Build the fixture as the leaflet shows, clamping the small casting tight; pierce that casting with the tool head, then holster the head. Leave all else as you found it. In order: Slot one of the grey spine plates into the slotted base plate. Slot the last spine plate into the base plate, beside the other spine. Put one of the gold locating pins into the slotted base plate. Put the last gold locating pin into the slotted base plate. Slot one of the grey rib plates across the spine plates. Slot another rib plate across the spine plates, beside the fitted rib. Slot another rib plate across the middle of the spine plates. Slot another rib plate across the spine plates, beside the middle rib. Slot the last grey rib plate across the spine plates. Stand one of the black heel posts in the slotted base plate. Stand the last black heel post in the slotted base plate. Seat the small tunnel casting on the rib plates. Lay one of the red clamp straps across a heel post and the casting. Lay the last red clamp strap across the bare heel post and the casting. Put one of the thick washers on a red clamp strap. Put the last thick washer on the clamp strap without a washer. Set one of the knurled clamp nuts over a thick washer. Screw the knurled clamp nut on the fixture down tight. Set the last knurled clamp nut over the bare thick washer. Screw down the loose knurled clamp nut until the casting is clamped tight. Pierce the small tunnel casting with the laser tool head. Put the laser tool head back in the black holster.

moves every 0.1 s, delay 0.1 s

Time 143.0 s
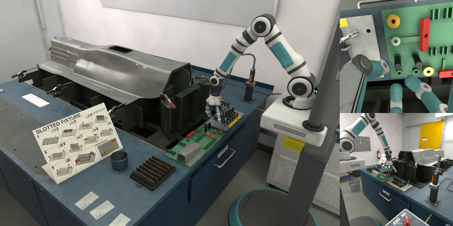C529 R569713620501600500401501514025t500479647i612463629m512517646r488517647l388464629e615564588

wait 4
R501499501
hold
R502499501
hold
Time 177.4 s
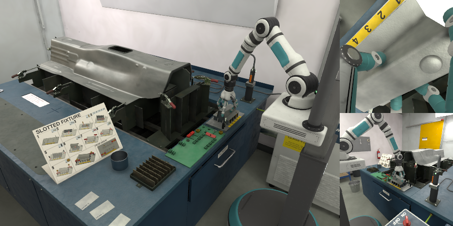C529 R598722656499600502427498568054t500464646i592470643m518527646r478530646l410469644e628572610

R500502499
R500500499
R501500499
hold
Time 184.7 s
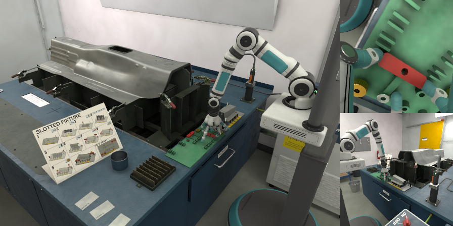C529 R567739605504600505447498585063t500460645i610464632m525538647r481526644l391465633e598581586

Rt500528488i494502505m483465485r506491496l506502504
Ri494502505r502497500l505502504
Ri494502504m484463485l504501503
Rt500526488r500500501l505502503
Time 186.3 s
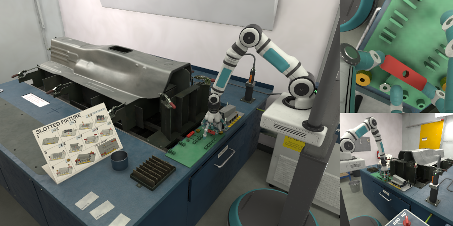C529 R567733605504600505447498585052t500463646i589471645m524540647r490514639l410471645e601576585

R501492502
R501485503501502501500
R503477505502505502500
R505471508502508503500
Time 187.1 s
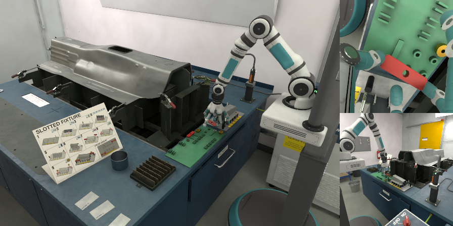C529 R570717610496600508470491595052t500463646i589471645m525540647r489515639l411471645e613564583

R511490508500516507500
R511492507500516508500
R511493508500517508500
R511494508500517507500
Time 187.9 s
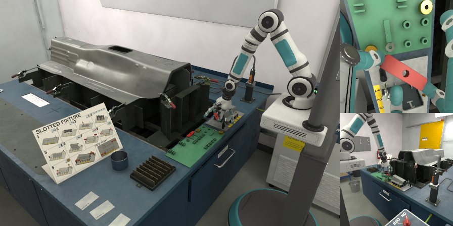C529 R578713617480597515519489598052t500463646i589471645m525540647r489515639l411471645e622558585

R514498509500516507500t500521492m489467488
R515498509500516507500
R515499509500516508500
R514499508501517508500
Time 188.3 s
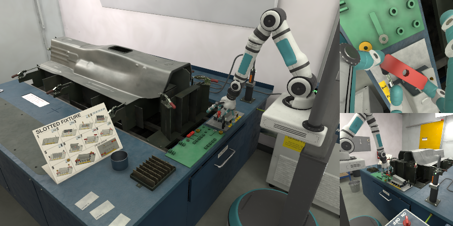C529 R584712621474594521543492590053t500462646i589471645m526539647r489515639l411471645e625557586

R514500507501517508500
R514501506500516508500t500521492m487469488r499501501
R514502506499515509500
R514503505499515509500
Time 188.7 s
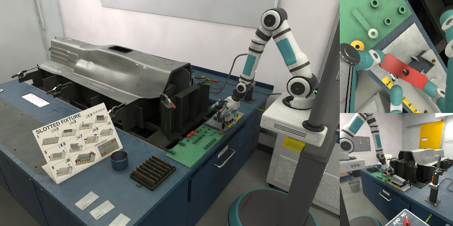C529 R589713625468590528567500574053t500462646i589471645m527539647r489515640l411471645e627557590

R514507503499516509500
R513510502499515509500
R510512501499510507500t500520492m487470488
R506512499500505504500
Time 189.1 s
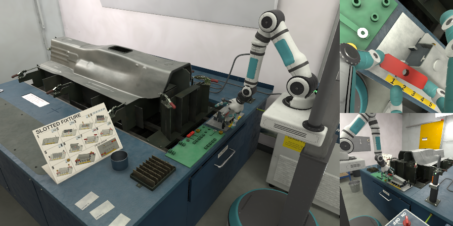C529 R594717626464587533579510560054t500462646i589471645m527539647r489516640l411471645e626560594

R503507499500502502500
R501502499
hold
hold
hold
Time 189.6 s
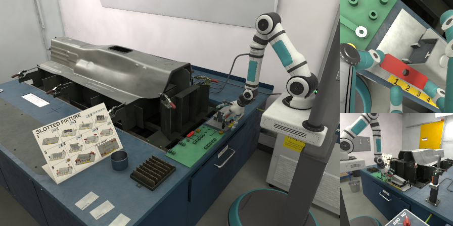C529 R595720625463586534581512558054t500462646i589471645m527539647r489516640l411471645e624564598

R501503501500501503500
R501507500499502505500m486471488
R501507500499501504500
R501505500
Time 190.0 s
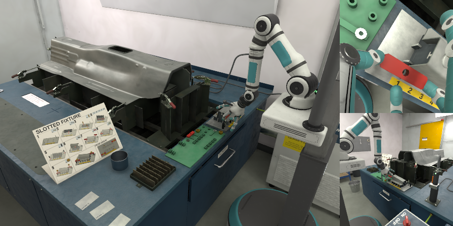C529 R595722626460585534581516556054t500462646i589471645m526539647r489516640l411471645e623566600

R501503499
hold
hold
hold
R502503500
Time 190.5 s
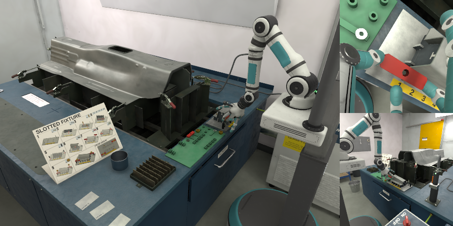C529 R594723625459585534581516556054t500462646i589471645m526539647r489516640l411471645e622568602

R501507500
R501509500
R501510500
R501510500
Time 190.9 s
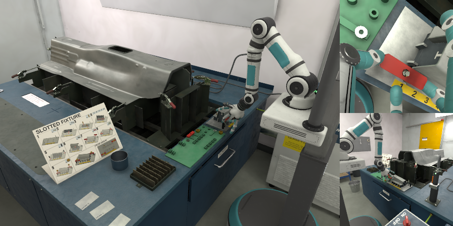C529 R594727626459585534581516556054t500462646i589471645m526539647r489516640l411471645e620572605

R501508500
R501504499
hold
hold
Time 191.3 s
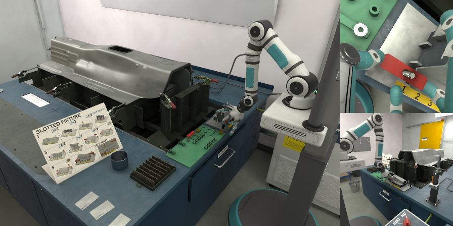C529 R594729626459585534581516557054t500461646i589471645m526539646r489516640l411471645e618575606

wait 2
R501499500t500516495m488478493
Rt500505499m496492499
Rt500499500m501500500
Rm501500500r499501500
Rt500500499m501500499
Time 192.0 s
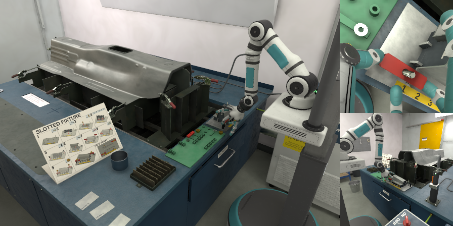C529 R595729625459585534581516557056t500459647i589471645m527540647r489516640l411471645e618574606

Rt500500499m500500499r499502500
Rt500498500m502502500r498503501
Rt500493500i508498496m505505500r493510503l492498496
Rt500490500i513496492m507507500r487518505l485495491
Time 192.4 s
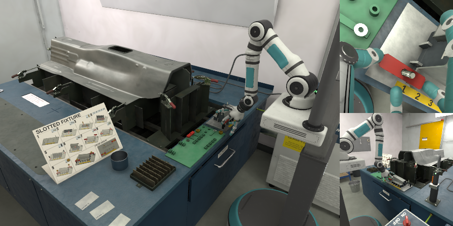C529 R594729626459585534581516556060t500458646i589471645m528542646r487518640l410471645e618574606

Rt500491500i513496492r485520505l484495490
Ri513496491m503502500r489515503l486495490
Ri510497493m500499500r493509501l491497493
Ri508497494m499498500r497505501l494498495
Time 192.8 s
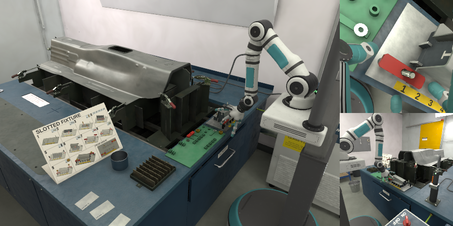C529 R594729626459585534581516556088t500448646i603466637m534547646r473537646l394465635e619574606

Ri505498495m498498500
Ri503499497m498497500l498499498
hold
Rm498497500l499500499
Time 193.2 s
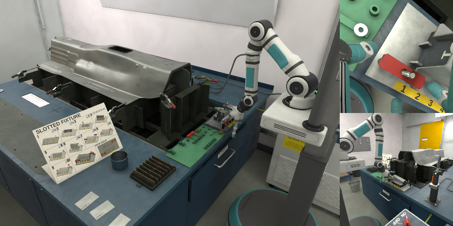C529 R594729626459585534581516556090t500448646i610464632m532545646r470542647l388463630e619574606

R501499500i502499498
R501494500
R501488500
R501479500i504499496
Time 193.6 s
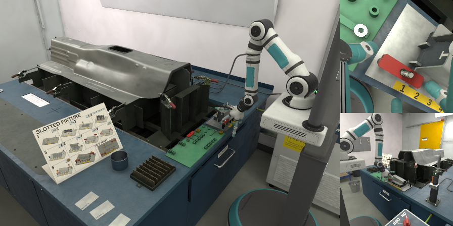C529 R594727626459585534581516556088t500448646i609464632m531542646r470542647l387463629e620572605

R500473500500499499500t500501500m499499500r501498500
R497469504502495496500t500502500i503499497m499498500
R493470508505489493500t500510499i501500499m495492499r505492499l503501503
R487477509507482489500t500502500i503499497m499498500r501499500l500499500
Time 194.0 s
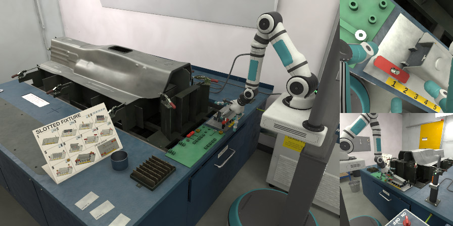C529 R593716627461585534578512561085t500449646i610464632m530541646r471540647l387463629e625563598

R483486507508476487500t500506499i502499498m497495499r503495499l501500501
R481491505507474486500t500497501i504499496m501502501r498502501l499500499
R480494504507473487500
R479495502506472488500
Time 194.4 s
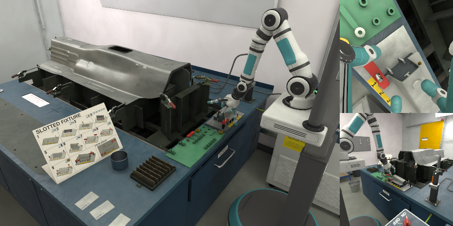C529 R586711630466589531552491585078t500453646i610464632m528538646r472537647l388464630e628557591

R479496500506472488500t500499500
R479497499505472488500
R479498498504473489500
R482498498504476491500
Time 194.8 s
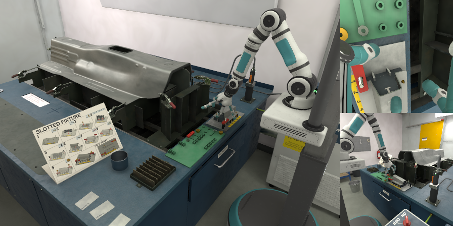C529 R576710629471592524510477597081t500451647i610464632m528539647r471539647l387464629e625558588

R485499496504479493500
R486499495503480493500
R484499495502478493500
R482499495502476493500
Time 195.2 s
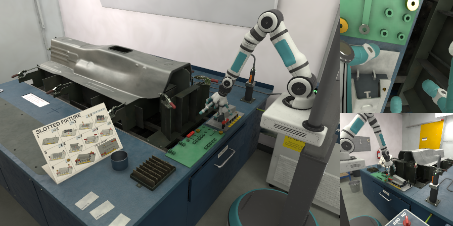C529 R569709628475595520475473593081t500451647i610464632m528539647r471539647l387464629e622559587

R481500494502474493500
R479500492503471492500
R479499491503470492500
R480500491502471492500
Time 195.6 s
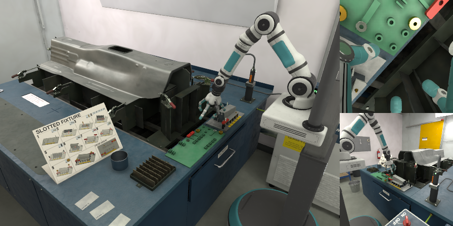C529 R559710624480597514433476570081t500451647i610464632m528539647r471539647l387464629e617562586

R480501491502471493500
R480501490501470493500
R481501489501470493500
R481502489501470493500
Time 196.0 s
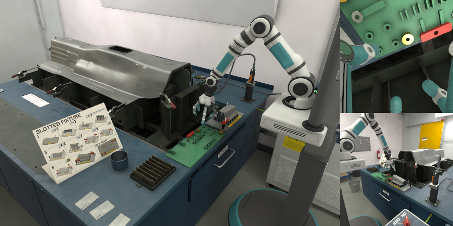C529 R550711620486599508407484533081t500451647i610464632m528539647r471539647l387464629e611566585

R482503488501470494500
R482503487500470494500
R482504487499470495500
R483507486499470495500
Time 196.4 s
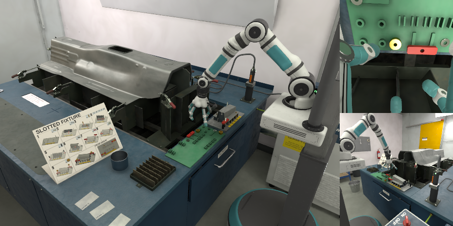C529 R542713614493600503401493488081t500451647i610464632m528539647r471539647l387464629e605571584

R484510486499470495500
R485513485499470495500
R489515488499477496500
R495514493499487498500
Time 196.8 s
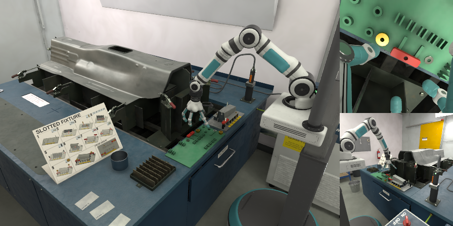C529 R536717608499600501413499451081t500451647i610464632m528539647r471539647l387464629e599576582

R499508497500495500500
R501502499
hold
hold
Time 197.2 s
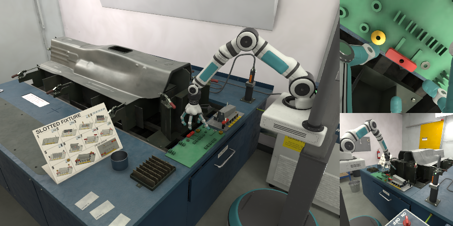C529 R535721607500600500416500445081t500451647i610464632m528539647r471539647l387464629e596580582

R497505500499500500500
R493513500
R489522499499499500500
R487528498
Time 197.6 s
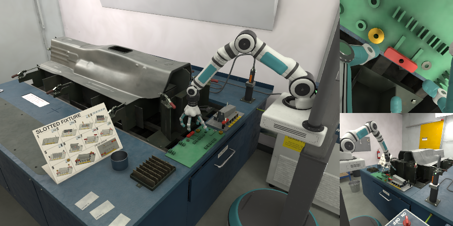C529 R533725607500600499417500445081t500451647i610464632m528539647r471539647l387464629e595583583

R491528499
R497523500
R501515500
R502510500
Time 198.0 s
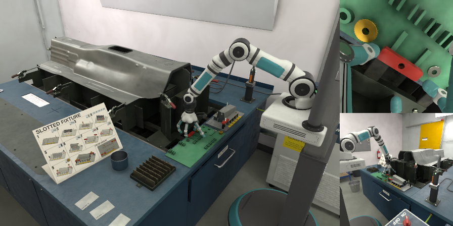C529 R529736607500600499417500444081t500451647i610464632m528539647r471539647l387464629e589593584

hold
R501501500
hold
Rt500504500m498497500r503497500
Rt500507500m496494500r505494500
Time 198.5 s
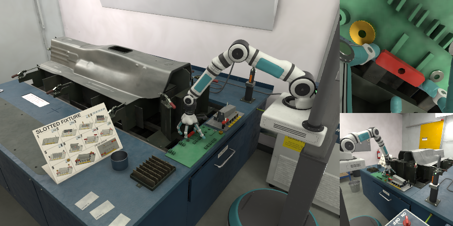C529 R529738606500600499417500444081t500451647i610464632m528539647r471539647l387464629e588595584

Rt500510500m494491500r507491500
Rt500498500m497495500r504495500
Rm500500499r504495499
Rt500515495i502499498m493489496r506492496l502501502
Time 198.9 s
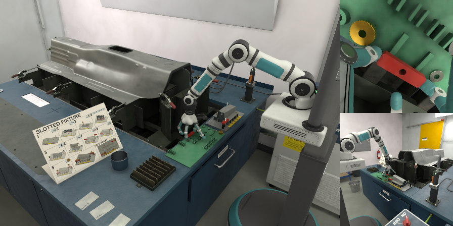C529 R529738606500600499417499444070t500453647i610464632m525536647r477531647l387464629e588595584

Rt500530489i499500501m487481492r512483491l506502505
Rt500536484i496501503m481473487r515479488
Rt500531486i494502505m483469486r511485491l506502505
Ri494502505m484463484r506492496l506502505
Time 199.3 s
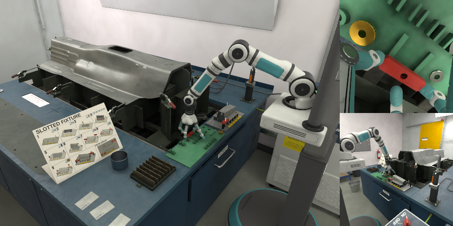C529 R529738606500600499417500444048t500464644i606466635m520542647r492511636l393466634e588595584

Rt500525489i494502505m489463486r501499501l506502505
Rt500523490i496501503m491465488r498503503l506502504
Rt500522491m492466489r497504503l506502504
R501495500t500519493m493468490r497504503l507502504
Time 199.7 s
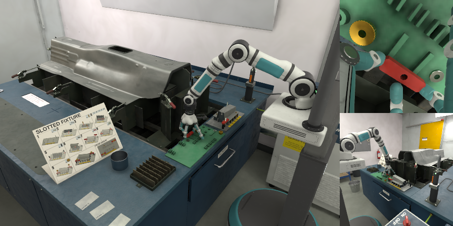C529 R529738606500600499417500444049t500463645i601467640m521542647r492511638l400468640e588595584

R501490500t500519493m493469490r497503502l507502504
R501486500t500519493m492471490l506502503
R502485500t500518493m491472491r499502501l505501503
R501487500m488471490l504501502
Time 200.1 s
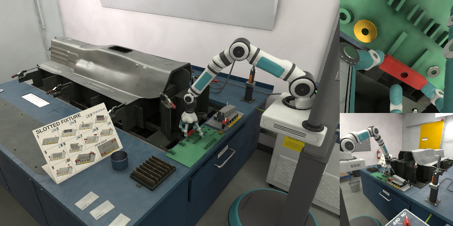C529 R529735606500600499417499444052t500462646i600467640m525540647r489514640l407470643e589593584

Rm487470489
hold
hold
R501493501
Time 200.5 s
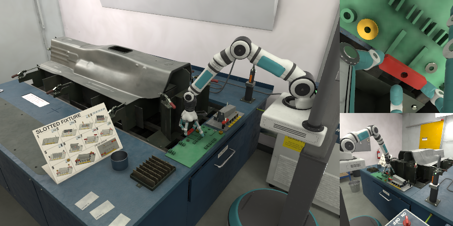C529 R529732606500600499417500444053t500462646i600467640m524539647r489515640l410471645e590591583

R501486501
R501478500
R502471500
R503460501
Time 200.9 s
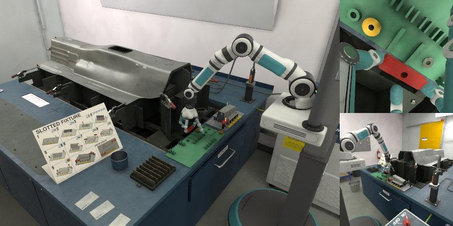C529 R529724607500600499417499444053t500462646i600467640m524539647r489515640l410471645e593585582

R508454503
R517461506
R528475510
R541488515
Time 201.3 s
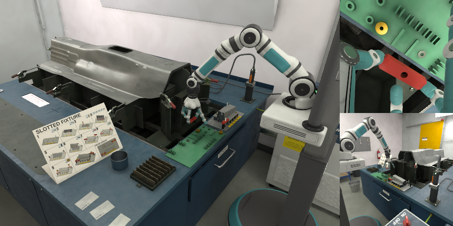C529 R534710608500600499417499444053t500462646i600467640m524539647r489515640l410471645e600575581

R551496518
R556500519
R556501520
R555501521
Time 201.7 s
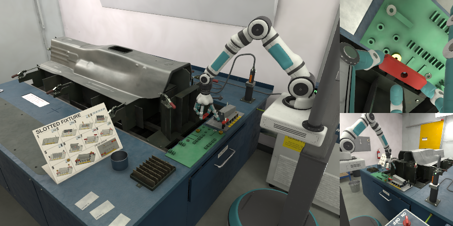C529 R558708617499600499417499444053t500462646i600467640m524539647r489515640l410471645e613565586

R553501523
R548500526
R544501530
R540501534
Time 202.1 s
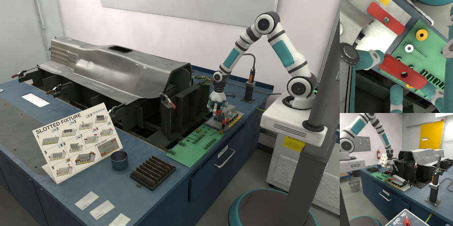C529 R579709629499600499417499444053t500462646i600467640m524539647r489515640l410471645e622561592

R537501538
R532501542499500500500
R527501545
R522501549
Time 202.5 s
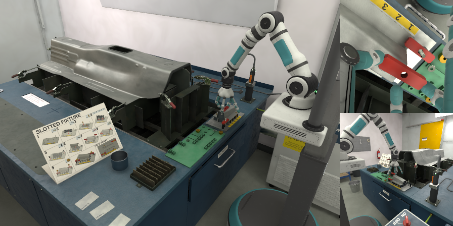C529 R593710646499600497417498444053t500462646i600467640m524539647r489515640l410471645e629564602

R519501552500500499500
R517501555t500518494m487470488
R515501556499500500500
R514501555
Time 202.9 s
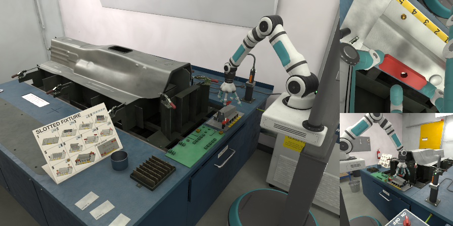C529 R600711670499600496417497444053t500461646i600467640m524539647r489515640l410471645e633572613

R513502551
R510506538
R506510523m488472489
R503513510
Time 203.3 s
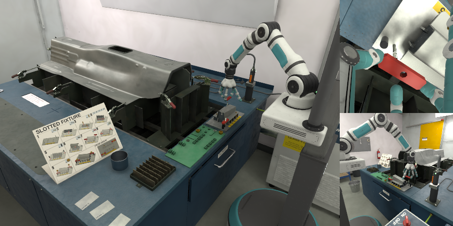C529 R604713686499600495417497444053t500460646i600467640m524538647r489515640l410471645e635579621

R501513502t500519493m489472490r499501500
R500508499500500500500
hold
Rm488472489
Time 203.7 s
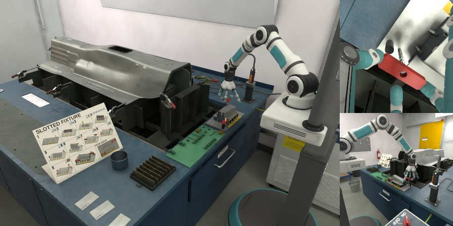C529 R605718688500600495417497444054t500460646i600467640m524538647r488516640l410471645e634584624

Rt500520493m488471489r501499500
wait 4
R500498499t500519493m489472490
hold
Rr499501501
hold
hold
R500503498501500499500
R500506497501499498500t500518494m489473490
